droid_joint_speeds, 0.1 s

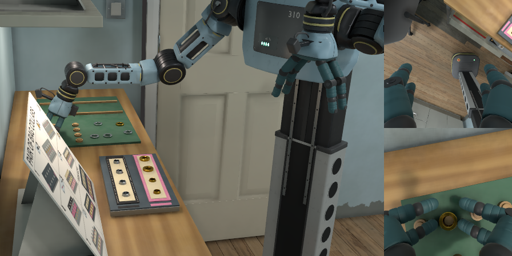R joints 17 34 16 64 20 -67 105, 500 -605 882, 32 -27 -91, -65 -76 -1, 26, tips 19 -20 109, 19 22 109, -19 22 109, -19 -23 109. L joints 126 65 -110 109 109 -98 133, 431 289 1209, 0 0 -100, 0 -100 0, 112, tips 19 66 131, 19 -66 131, -19 -66 131, -19 66 131. Torso joints 816. Base. Camera 1326 813 1494, -68 -65 -34, -70 71 5

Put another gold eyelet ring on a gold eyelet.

[0.01, -0.01, -0.01, -0.02, -0.01, 0.02, 0.00, 0.84, 0.000, 0.017, -0.002, 0.000, -0.010, 0.008, 0.000, -0.010, 0.008, 0.000, 0.009, 0.006, 0.00, 0.00, 0.00, 0.00, 0.00, 0.00, 0.00, 0.00, 0.000, 0.000, 0.000, 0.000, 0.000, 0.000, 0.000, 0.000, 0.000, 0.000, 0.000, 0.000, 0.000, 0.000, 0.000, 0.00]
